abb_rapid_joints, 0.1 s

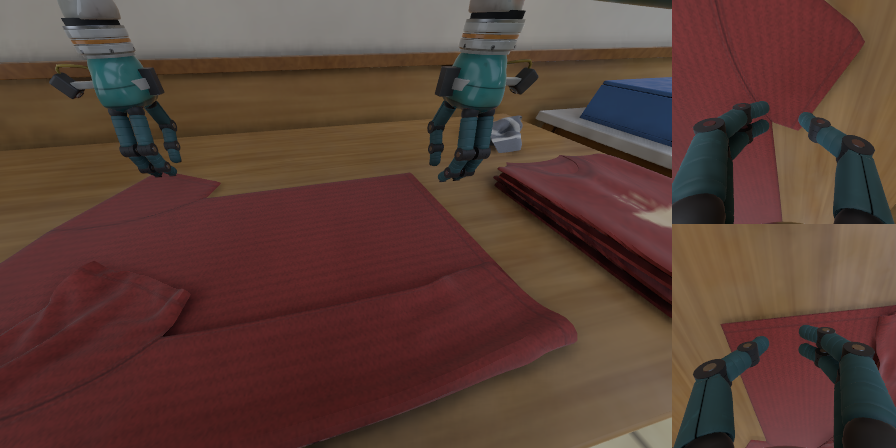R joints 66 39 -48 78 -113 97 34, 531 -176 876, 0 1 -100, -99 -17 0, 33, tips 0 -25 145, 12 24 147, -12 24 147. L joints 79 55 -78 70 -88 77 39, 554 290 870, 0 -1 -100, 99 14 -1, 32, tips 0 25 145, 12 -24 146, -12 -24 146. Torso joints 487. Base. Head 0 42. Camera 192 0 1051, 74 0 -67, 0 -100 0
T_ROB_R: MoveAbsJ [65.8,38.7,-47.7,77.6,-112.9,97.3,34.5], vmax, fine, tool0;
T_ROB_R: g_MoveTo 32.6;
T_ROB_R: Set_thumb [0.0,-25.5,145.4];
T_ROB_R: Set_index [11.5,24.3,146.7];
T_ROB_R: Set_middle [-11.5,24.1,146.8];
T_ROB_L: MoveAbsJ [78.8,54.6,-77.5,69.7,-88.3,77.2,38.8], vmax, fine, tool0;
T_ROB_L: g_MoveTo 32.3;
T_ROB_L: Set_thumb [0.0,25.3,145.4];
T_ROB_L: Set_index [11.5,-24.0,146.3];
T_ROB_L: Set_middle [-11.5,-24.3,146.2];
Set_torso [486.9];
Set_base [0.0,0.0,0.0];
Set_head [0.0,42.0];

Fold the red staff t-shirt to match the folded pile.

T_ROB_R: MoveAbsJ [69.6,34.4,-49.3,68.6,-113.6,95.2,28.4], vmax, fine, tool0;
T_ROB_R: g_MoveTo 32.8;
T_ROB_R: Set_thumb [0.0,-25.1,145.5];
T_ROB_R: Set_index [11.5,24.4,146.6];
T_ROB_R: Set_middle [-11.5,24.3,146.8];
T_ROB_L: MoveAbsJ [78.5,54.3,-77.3,63.8,-87.8,77.6,36.1], vmax, fine, tool0;
T_ROB_L: g_MoveTo 32.5;
T_ROB_L: Set_thumb [0.0,24.7,145.4];
T_ROB_L: Set_index [11.5,-23.7,146.0];
T_ROB_L: Set_middle [-11.5,-23.9,146.2];
